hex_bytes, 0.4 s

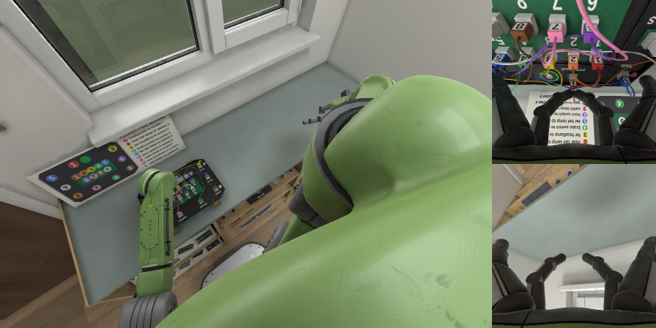R 322 579 539, -7 87 49, -99 0 -14, 126, tips 18 -98 131, 18 104 128, -18 21 146, -18 -22 147. L -320 728 319, -29 87 40, -81 0 -58, 126, tips 18 98 131, 18 -104 128, -18 -8 146, -18 8 146. Base. Camera 787, 0 87 49, 100 0 0

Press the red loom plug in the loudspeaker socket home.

8008008008008008000008008008008008008008008008008008008008117F582B8008008000008008008008008008008008167F7800800800800800800
